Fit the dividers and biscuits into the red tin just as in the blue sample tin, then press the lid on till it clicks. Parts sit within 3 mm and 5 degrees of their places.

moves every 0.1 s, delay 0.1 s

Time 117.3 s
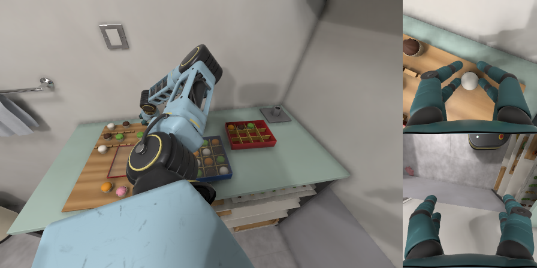C545 R618580222500600500464500593112t519434631i519566631m481566631r481434631e586536153 L427629410472584547586500551023t519520631i519480631m481476632r481525632e497539352 E570544

L499491499i500502499r500493498
L500479499
L502466499500501500500
L511460498500503500500
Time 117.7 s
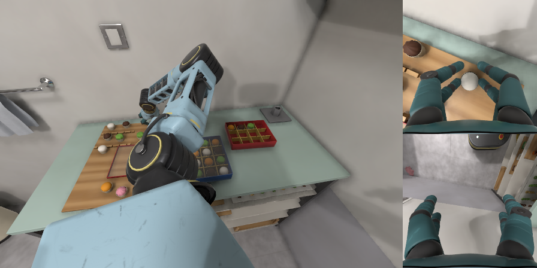C545 R618580221500600500464500593112t519434631i519566631m481566631r481434631e586536153 L427627410472584547586500551021t519520630i519483629m481476631r481524631e498538352 E570544

L524460497500506500500
L544468496500510500500e532477479
L563476496500514499500e537476474
L577483495500518499500e541478468
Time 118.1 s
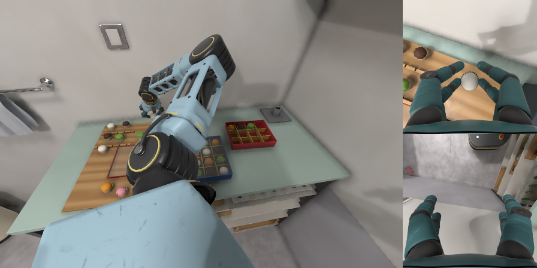C545 R618580221500600500464500593112t519434631i519566631m481566631r481434631e586536153 L434614409475584548589500546021t519520630i519483629m481476631r481524631e506532347 E570544

L584487495500520500500e542481465
L587491494500521500500e540485463
L587493495499521500500e536488463
L587497494499521499500e532492464
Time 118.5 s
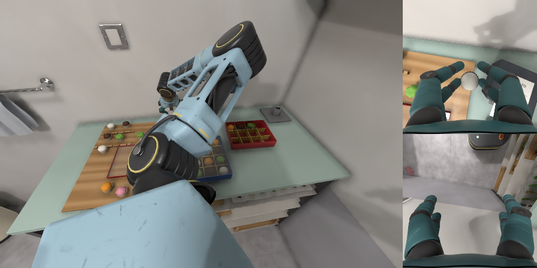C545 R618580222500600500464500593112t519434631i519566631m481566631r481434631e586536153 L461609409485583553596500527021t519520630i519483629m481476631r481524631e519525336 E570544

L586498495499521499500e529495465
L586500495500521499500e526497466
L586500495500521499500e523499468
L586501494500521499500e520501471
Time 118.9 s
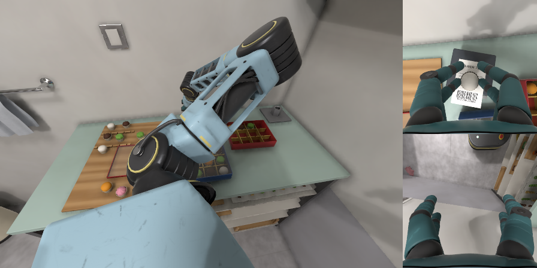C545 R618580221500600500464500593112t519434631i519566631m481566631r481434631e586536153 L490608408498584555600500504021t519520630i519483629m481476631r481524631e530523325 E570544

L586501494499521500500e518503473
L586503495500521500500e516506477
L586505495500521499500e514509482
L585507495500520499500e513512486
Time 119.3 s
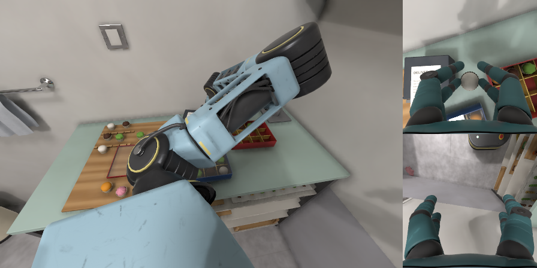C545 R618580221500600500464500593112t519434631i519566631m481566631r481434631e586536153 L519609407510584553598501480021t519520630i519483629m481476631r481524631e536524316 E570544

L585508495500520499500e512515490
L587508495500521499500e511518494
L587509495500521499500e510522499
L582510496500520499500
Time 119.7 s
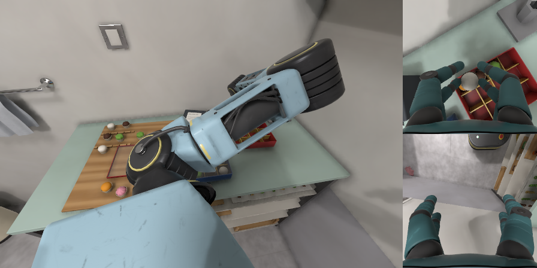C545 R618580221500600500464500593112t519434631i519566631m481566631r481434631e586536153 L547611406522584550591501458021t519520630i519483629m481476631r481524631e540528311 E570544

L573512496500518499500
L553513497500513499500
L533513498500508499500
L515510499
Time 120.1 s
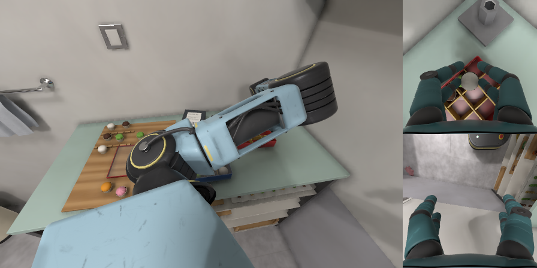C545 R618580221500600500464500593112t519434631i519566631m481566631r481434631e585536153 L572615405532584544580501441021t519520630i519483629m481476631r481524631e543536312 E570544

L505507499
hold
L499502499500501499500
L499500500
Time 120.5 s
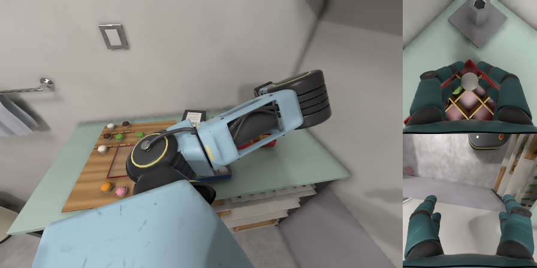C545 R618580221500600500464500593112t519434631i519566631m481566631r481434631e585536153 L577618404533584542578500438021t519520630i519483629m481476631r481524631e543539313 E570544

hold
L499499500
hold
hold
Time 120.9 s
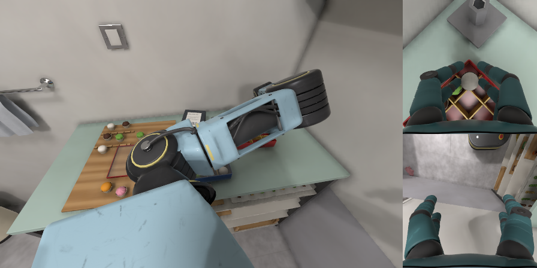C545 R618580221500600500464500593112t519434631i519566631m481566631r481434631e586536153 L577619405534584542578500437021t519520630i519483629m481476631r481524631e543539314 E570544

hold
L499501500
L499504501501500500500
L500510503
L501516505
L502520506
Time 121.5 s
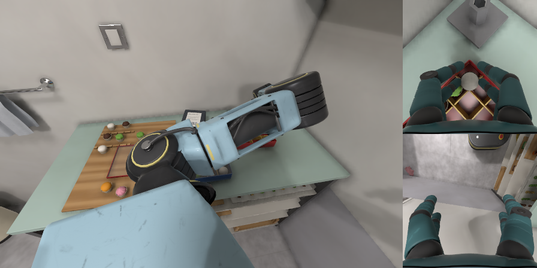C545 R618580221500600500464500593112t519434631i519566631m481566631r481434631e586536153 L577621405534584543578500437021t519520630i519483629m481476631r481524631e543540314 E570544

L503521506
L503517505
L502513503
L501507501
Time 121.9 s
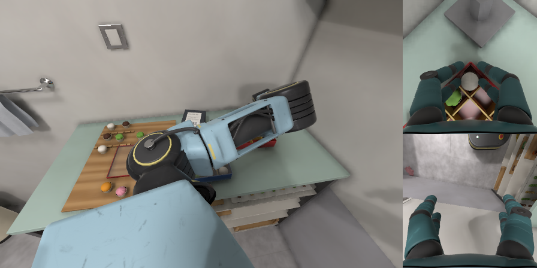C545 R618580221500600500464500593112t519434631i519566631m481566631r481434631e585536152 L578627407534584543578500437021t519520630i519483629m481476631r481524631e542546317 E570544

hold
L499501500
hold
hold
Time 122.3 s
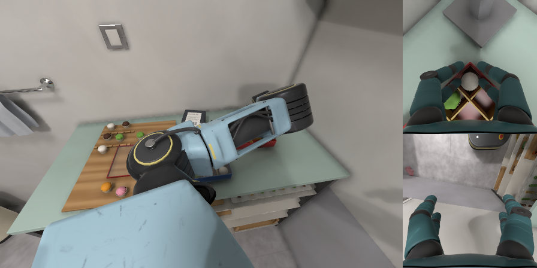C545 R618580221500600500464500593112t519434631i519566631m481566631r481434631e586536153 L579629408534584543578500437021t519520630i519483629m481476631r481524631e542547318 E570544

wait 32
L499500500
L499501500t500503500i500496501m500503499r500497499
Lt500506501i500492502m500499500r500501500
Lt500507501i500491502m500496500r500502500
L499500499m500496501r500502500
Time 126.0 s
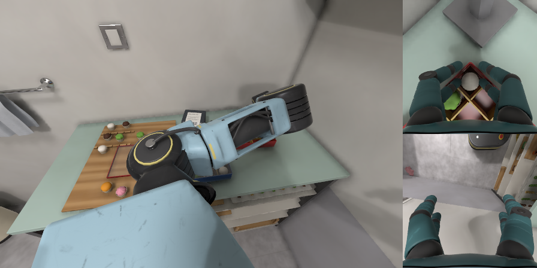C545 R618580221500600500464500593112t519434631i519566631m481566631r481434631e586536153 L579629408534584543578500437029t519524630i519478630m481476630r481525631e542548319 E570544

L499499499m500496501
L499498499i500498500m500495501r500502501
L498494498r500503501
L496485496m500495501
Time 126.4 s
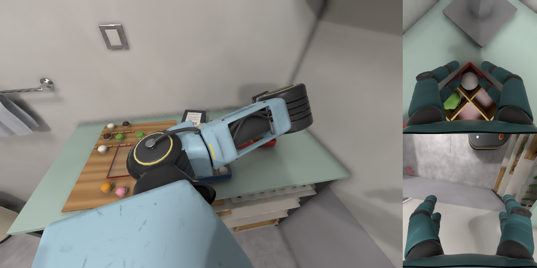C545 R618580221500600500464500593112t519434631i519566631m481566631r481434631e586536153 L578629408534584543578500437037t519527631i519474631m481475631r481525631e542548318 E570544

L492474493500499500500m500495501r500503501
L485465491500497500500r500501500
L475461490500494500500m500499500r500499500
L457466491500488500500m500502499e499468480
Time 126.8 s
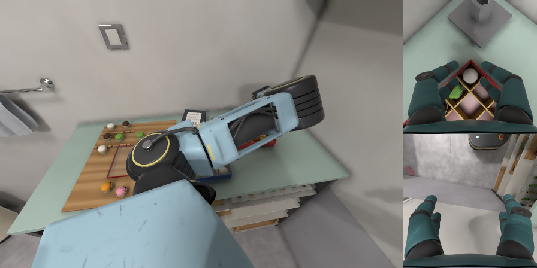C545 R618580221500600500464500593112t519434631i519566631m481566631r481434631e585536153 L576621406534584543579500439038t519527631i519473631m481470632r481528632e543542315 E570544

L440475491500482500500e497469481
L426483490500477501500m500502500e496473483
L418488489499474501500m500501500
L414490488499473501500
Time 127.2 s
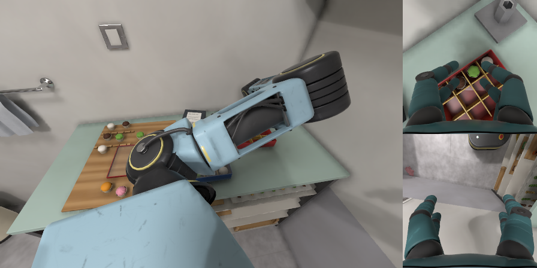C545 R618580221500600500464500593112t519434631i519566631m481566631r481434631e586536153 L556612403525583550590500456038t519527631i519473631m481472631r481527631e542531309 E570544

L413491489499473501500
L413493489500473501500e494487498
L412494489500472501500e493488503
L412495489499472501500e492490508
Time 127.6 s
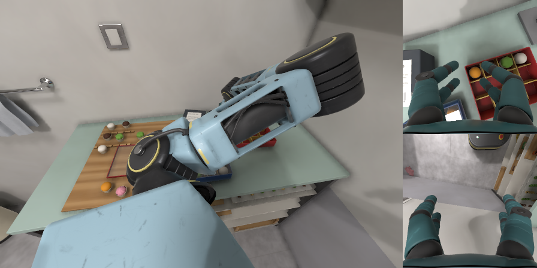C545 R618580221500600500464500593112t519434631i519566631m481566631r481434631e586536153 L528609399509583555599499485038t519527631i519473631m481473631r481527631e541525306 E570544

L412495489499472501500e492492513
L411496489499472501500e490495518
L409498488500471501500e488497524
L408499488500471500500e486499529
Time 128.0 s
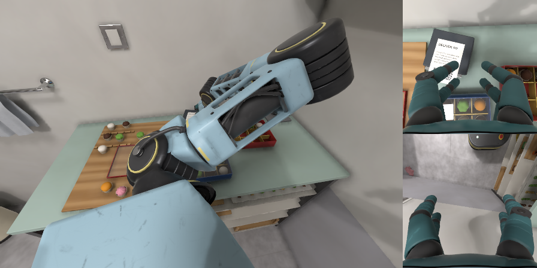C545 R618580222500600500464500593112t519434631i519566631m481566631r481434631e586536153 L499608396492584554599500516038t519527631i519473631m481473631r481527631e537521309 E570544

L408500488500471500500e483501534
L409501489500471501500e479503538
L409502489500471501500e475505541
L410503489500472501500e471507542
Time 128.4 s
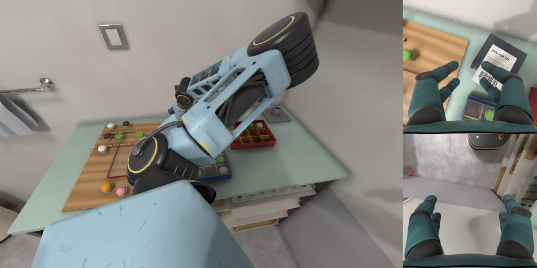C545 R618580221500600500464500593112t519434631i519566631m481566631r481434631e586536153 L469608392475584549588499547038t519527631i519473631m481473631r481527631e532521320 E570544

L411503489500472501500e467510543
L412504489500472501500e464513542
L413504490500472501500e461516541
L419506490500475501500
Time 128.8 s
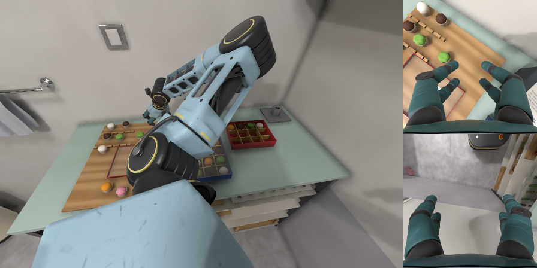C545 R618580221500600500464500593112t519434631i519566631m481566631r481434631e586536153 L440609388462584538570499572038t519527631i519473631m481473631r481527631e521523334 E570544

L429508491500478501500
L449510493500484501500
L468511495500490501500
L485509497
